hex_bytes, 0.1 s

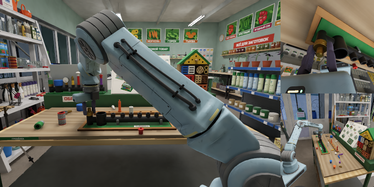R -220 203 659, 0 100 0, 73 0 69, 29. Base. Camera 288, 0 18 98, 100 0 0

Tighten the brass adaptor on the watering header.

7E37FB8018007FFA35C00800800800
